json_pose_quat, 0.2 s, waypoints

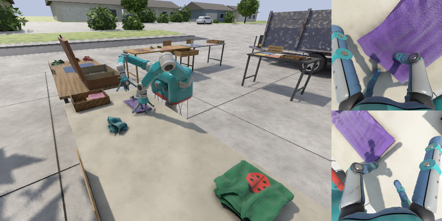R 386 -188 87, 1 41 -91, -1 -91 -41, 52, tips 0 -33 123, 96 0 109, 0 33 123, -96 0 108. L 388 141 15, -1 -9 -100, 0 -100 9, 44, tips 0 29 123, 97 0 108, 0 -29 123, -92 0 112. Base. Camera 892 1174 640, -50 -72 -49, -82 58 -1
{"right": {"position": [0.386, -0.188, 0.087], "rotation": [0.210, -0.978, 0.005, -0.003], "gripper": 0.052, "thumb": [0.000, -0.033, 0.123], "index": [0.096, 0.000, 0.109], "middle": [0.000, 0.033, 0.123], "ring": [-0.096, 0.000, 0.108]}, "left": {"position": [0.388, 0.141, 0.015], "rotation": [0.044, 0.999, 0.000, -0.003], "gripper": 0.044, "thumb": [0.000, 0.029, 0.123], "index": [0.097, 0.000, 0.108], "middle": [0.000, -0.029, 0.123], "ring": [-0.092, 0.000, 0.112]}, "base": [0.000, 0.000, 0.000]}

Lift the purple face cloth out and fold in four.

{"right": {"rotation": [0.209, -0.978, 0.011, -0.002], "index": [0.095, 0.000, 0.109], "middle": [0.000, 0.034, 0.123], "ring": [-0.096, 0.000, 0.109]}, "left": {"position": [0.388, 0.142, 0.012], "rotation": [0.044, 0.999, -0.007, -0.006], "index": [0.096, 0.000, 0.108], "middle": [0.000, -0.027, 0.123], "ring": [-0.096, 0.000, 0.108]}}
